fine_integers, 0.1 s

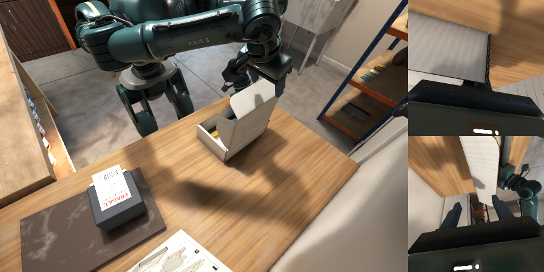R 566 4 294, 3 49 -87, -100 4 -2, 70. L 488 129 28, 56 -2 -83, 3 100 0, 9. Base. Camera 761 -424 610, -43 45 -78, 67 74 5
56609,389,29411,-18903,19514,4855,6969,48772,12857,2807,425,25517,-175,891,0,0,0

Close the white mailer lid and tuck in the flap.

57682,570,28807,-19034,20404,6345,6969,48725,12903,2441,435,25533,-201,33,2,14,0
